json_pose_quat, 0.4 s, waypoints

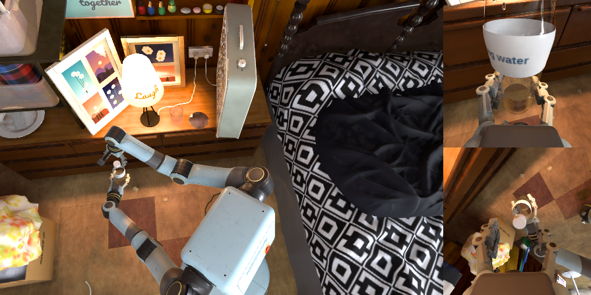R 723 -41 659, 13 16 -98, -99 -9 -15, 70. L 731 -25 464, 49 -78 -40, -86 -50 -9, 56. Camera 124 183 1942, 16 -41 -90, -83 -55 10
{"right": {"position": [0.723, -0.041, 0.659], "rotation": [0.105, -0.738, 0.666, 0.007], "gripper": 0.070}, "left": {"position": [0.731, -0.025, 0.464], "rotation": [0.240, 0.710, -0.441, 0.494], "gripper": 0.056}}

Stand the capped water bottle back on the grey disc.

{"right": {"position": [0.718, -0.043, 0.656], "rotation": [0.170, -0.817, 0.550, -0.043]}, "left": {"position": [0.731, -0.025, 0.465], "rotation": [0.240, 0.713, -0.441, 0.490], "gripper": 0.050}}
